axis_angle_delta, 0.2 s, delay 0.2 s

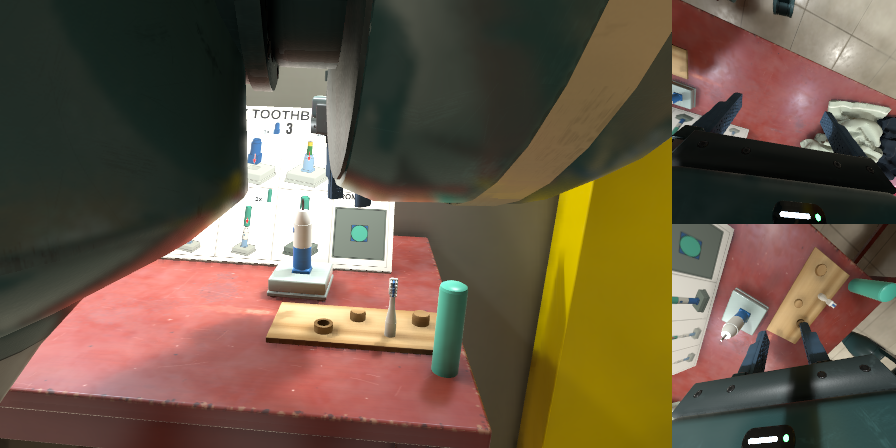R 491 -226 172, 0 0 -100, -81 -58 0, 44. L 399 196 294, 0 0 -100, 0 100 0, 110. Base. Camera -99 -166 301, 96 -7 -28, -6 -100 3

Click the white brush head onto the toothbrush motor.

right position: -6.3 -4.6 -4.7; rotation: 0.01 0.01 1.00 34.7
left position: 0.0 0.0 0.0; rotation: 0.85 -0.52 0.07 0.1
base: 0.0 0.0 0.0
